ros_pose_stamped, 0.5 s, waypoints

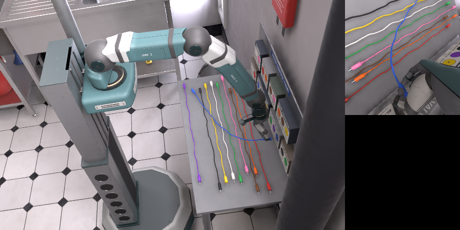R 648 -140 108, 31 -62 -72, 0 76 -66, 2, tips 18 34 106, 19 57 108, 7 45 63. Camera 324 -976 1359, -4 64 -76, 99 -9 -13
pose: {position: {x: 0.6479, y: -0.1395, z: 0.1082}, orientation: {x: -0.054, y: 0.925, z: -0.346, w: 0.148}}
gripper: {position: 0.0018}
thumb: {thumb_x: 0.0180, thumb_y: 0.0342, thumb_z: 0.1063}
index: {index_x: 0.0186, index_y: 0.0573, index_z: 0.1083}
middle: {middle_x: 0.0066, middle_y: 0.0447, middle_z: 0.0632}

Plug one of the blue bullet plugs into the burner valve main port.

pose: {position: {x: 0.6585, y: -0.1385, z: 0.1085}, orientation: {x: -0.083, y: 0.914, z: -0.355, w: 0.180}}
gripper: {position: 0.0000}
thumb: {thumb_x: 0.0181, thumb_y: 0.0387, thumb_z: 0.1043}
index: {index_x: 0.0194, index_y: 0.0527, index_z: 0.1061}
middle: {middle_x: 0.0066, middle_y: 0.0448, middle_z: 0.0637}
